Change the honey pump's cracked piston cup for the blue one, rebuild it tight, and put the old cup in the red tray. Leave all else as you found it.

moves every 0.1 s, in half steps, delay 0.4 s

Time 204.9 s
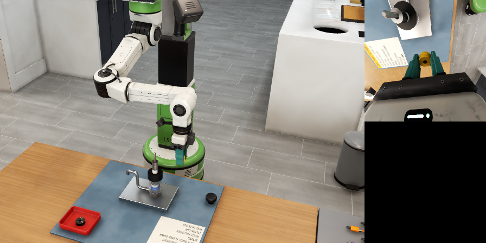C530 R505720562500600500528500596029e434664611

R463494509e472494516
R485500506e485492508
Re498496500
hold
hold
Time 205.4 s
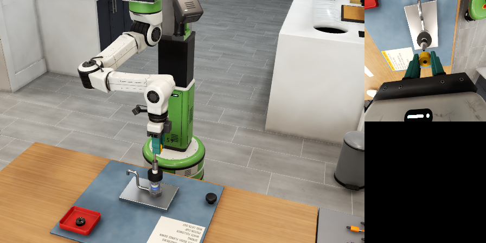C530 R485708561500600500529500596029e419659616

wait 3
R500506500
R502516498
R502524498
R500528500
R500536502498500500500
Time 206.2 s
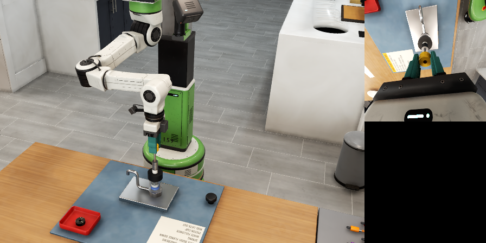C530 R483708561500600500529500596029e418658617

R500542502
R500534500
R498522500
hold
R500502500
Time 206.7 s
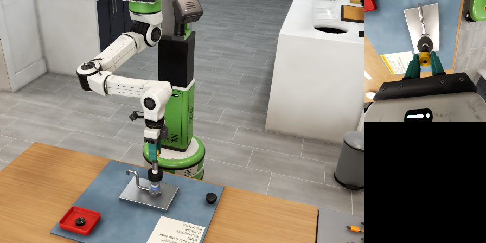C530 R483716561500600500529500596029e418662618

hold
hold
R500500500500500500539
hold
hold
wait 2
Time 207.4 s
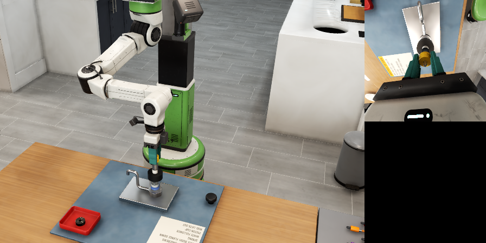C530 R483720561500600500529500596029e419665619

hold
hold
hold
hold
hold
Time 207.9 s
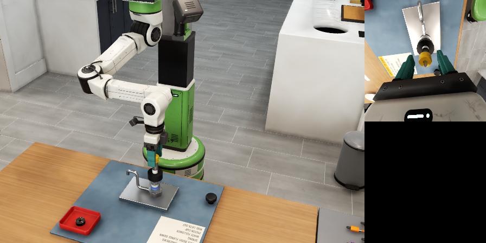C530 R483721561500600500529500596063e419665618

R502500500
hold
R504502502
R516510500
R536520496
R560534493e546512478
R575546491e561514472
R585552490
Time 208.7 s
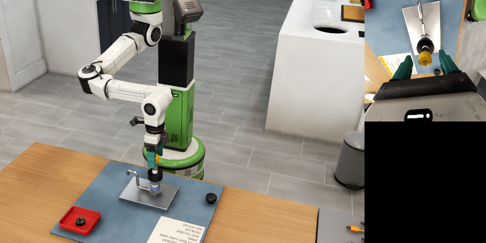C530 R483721561500600500529500596068e419665618

R587554489
R588552491
R588552491
R587552489e585516486
R587554489e589514489
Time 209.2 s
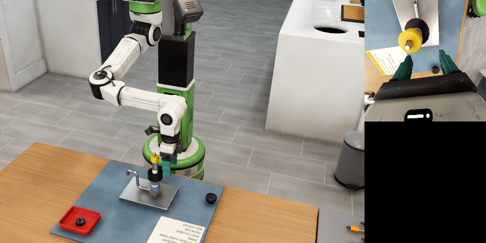C530 R499730559500600500529500596068e432669613

R585552490e594514493
R581548490e593514499
R566536492
R546526494
R522512497
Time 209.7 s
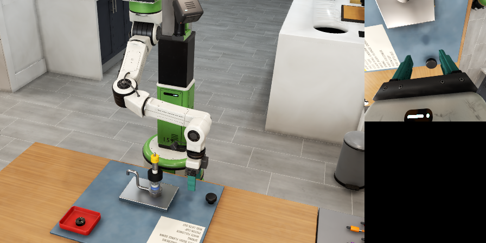C530 R522745556500600500529500596068e455675609

R506504499
hold
hold
hold
hold
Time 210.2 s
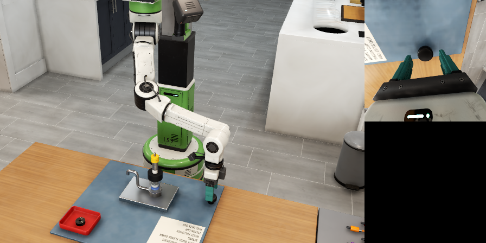C530 R537754555500600500529500596068e473677609

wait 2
R500514500500500500488
R500530500
R502538502
R500532502
R500520500
hold
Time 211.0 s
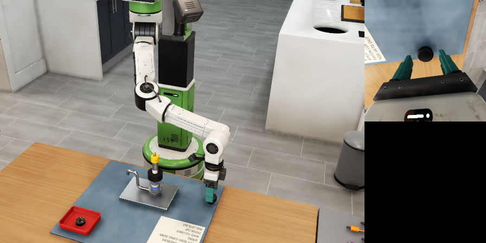C530 R537756554500600500529500596068e473678609

hold
R500498502
hold
hold
hold
R500500500500500500460
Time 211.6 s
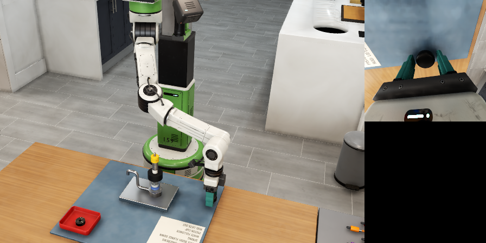C530 R537762554500600500529500596056e476681611

R500500500500500500460
R500500500500500500460
R500498500500500500460
R500498500500500500460
R500498500500500500490
R498486500500500500490
R498464502500500500490
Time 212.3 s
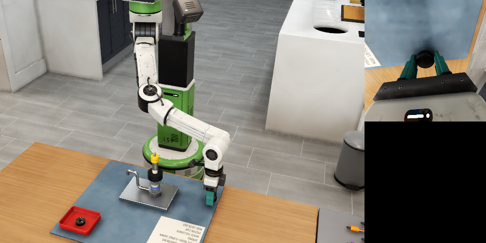C530 R537762554500600500529500596042e476681611

R484440502e460472485
R460422503e434466484
R438414506502500500500e414466488
R428414507e411468495
R424418507e413468499
